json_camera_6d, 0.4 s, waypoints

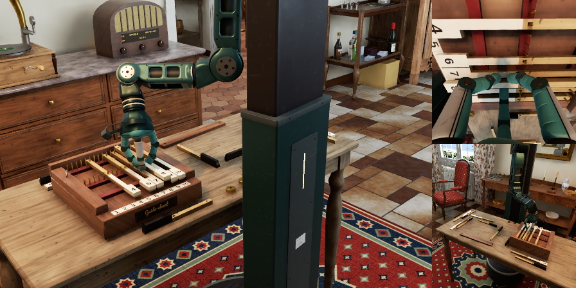R -208 53 1344, 6 89 45, -17 -44 88, 17, tips 0 -15 152, 14 8 152, -16 9 153. Base. Camera 680, -3 -92 -40
{"arm": {"position": [-0.208, 0.053, 1.344], "rotation": [-0.984, 0.130, -0.121, -0.167, -0.438, 0.883], "gripper": 0.017, "thumb": [0.000, -0.015, 0.152], "index": [0.014, 0.008, 0.152], "middle": [-0.016, 0.009, 0.153]}, "base": [0.000, 0.000, 0.000]}

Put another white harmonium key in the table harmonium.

{"arm": {"position": [-0.207, 0.053, 1.344], "rotation": [-0.984, 0.130, -0.121, -0.167, -0.438, 0.883], "gripper": 0.014, "thumb": [0.000, -0.014, 0.152], "index": [0.013, 0.008, 0.152], "middle": [-0.015, 0.009, 0.153]}, "base": [0.000, 0.000, 0.000]}
